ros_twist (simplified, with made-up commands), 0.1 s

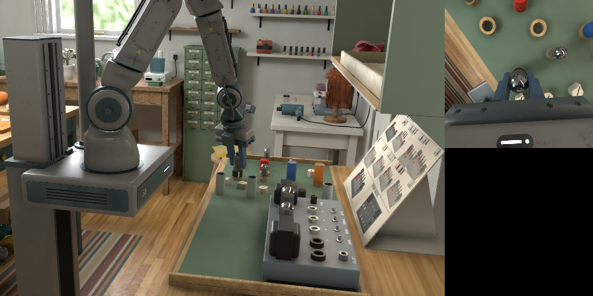R 372 222 65, 12 24 -96, 90 -43 0, 28. Base. Camera 545 -1118 496, -16 95 -28, 98 17 4

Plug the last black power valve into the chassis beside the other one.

twist: {linear: {x: 0.001, y: -0.003, z: 0.079}, angular: {x: 0.00, y: 0.00, z: 0.13}}
gripper: {position: 0.000}
cmd_vel: {linear: {x: 0.000, y: 0.000}, angular: {z: 0.00}}
